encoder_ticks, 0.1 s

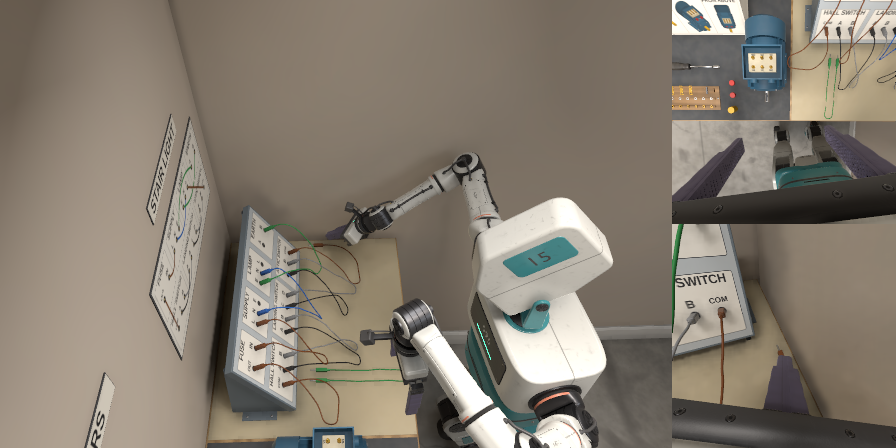R joints 86 101 -114 108 31 -41 78, 420 -636 887, 56 -42 -71, -60 -80 0, 0. L joints 138 23 -99 93 -46 99 -111, 365 74 1229, 0 0 -100, 0 -100 0, 128. Torso joints 388. Base. Camera 580 608 2427, -9 -64 -76, -99 17 -2
3031,3199,750,3278,2401,1585,2940,0,3621,2312,919,3102,1530,3170,789,128,388,0,0,2048

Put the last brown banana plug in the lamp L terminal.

3015,3138,716,3199,2372,1634,2997,33,3621,2312,919,3103,1531,3170,789,128,388,0,0,2048
